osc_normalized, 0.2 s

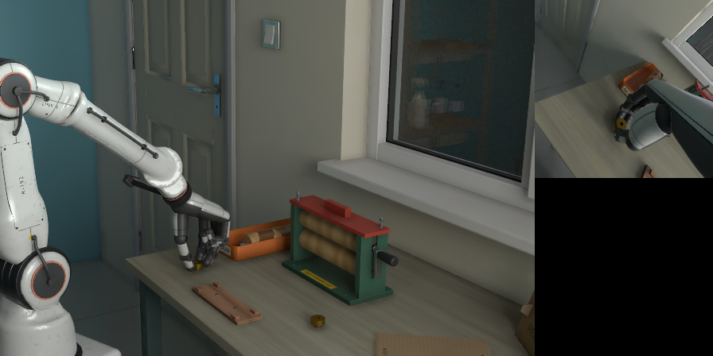R 514 -19 783, 0 0 -100, 100 -4 0, 21, tips 21 46 176, 34 87 178, 9 88 178, -14 57 93, -30 56 84. Base. Camera -837 -1188 1485, 78 56 -27, 58 -81 1

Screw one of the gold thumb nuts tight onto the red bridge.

[0.000, 0.000, 0.000, 0.000, 0.000, 0.000, 0.95, 0.006, 0.092, -0.042, -0.005, -0.050, -0.022, -0.006, -0.050, -0.022, 0.000, -0.006, -0.006, 0.006, 0.007, -0.011, 0.000, 0.000, 0.000]
